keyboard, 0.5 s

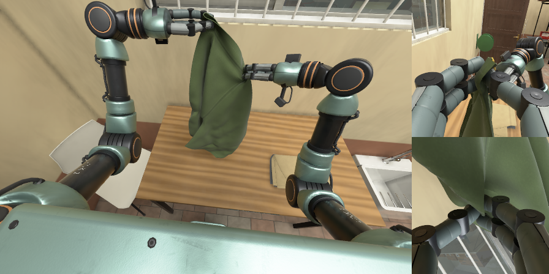R 129 267 419, -72 34 60, -69 -47 -55, 0, tips 0 -9 145, 12 3 147, -12 2 147. L 1 146 435, 100 1 5, 5 -4 -100, 0, tips 0 7 146, 12 -4 147, -12 -4 147. Base. Camera 831, 0 83 56, 100 0 0

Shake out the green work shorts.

R> f1 w1 e1 L> d4 r4 i1 j1
